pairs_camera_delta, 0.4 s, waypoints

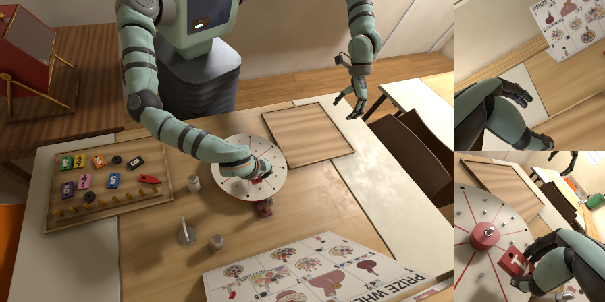R 90 80 670, -7 53 84, 93 -26 25, 26, tips 14 19 104, 19 58 106, 4 58 105. L 402 -143 744, -33 62 71, -41 -77 49, 58, tips 13 -4 105, 18 -75 105, 4 -75 105. Base. Camera 706, 7 -55 -83

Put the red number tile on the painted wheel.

R: position x=+16 y=+20 z=+19 rotation rx=-1.1 ry=+2.1 rz=+2.2 grip=-15 thumb thumb_x=+3 thumb_y=+29 thumb_z=-10 index index_x=-2 index_y=-20 index_z=-7 middle middle_x=+0 middle_y=-10 middle_z=-3 | L: position x=-1 y=+0 z=+0 grip=+1 thumb thumb_x=+0 thumb_y=+0 thumb_z=+0 index index_x=+0 index_y=+0 index_z=+0 middle middle_x=+0 middle_y=+0 middle_z=+0 | base forward=+0 left=-1 turn_left=+0.0
